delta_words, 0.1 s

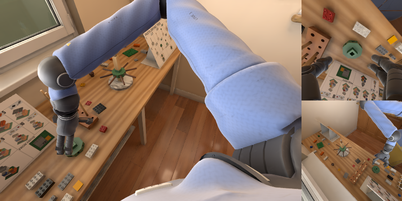R -364 562 265, -36 93 -3, 10 1 -100, 113, tips 0 -68 177, 15 67 178, -15 67 178. Base. Camera 689, 0 76 65, 100 0 0

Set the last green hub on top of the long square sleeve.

R left 7 down 20 near 4 tipaway 0t500500500i500501500m500500500 B500500500
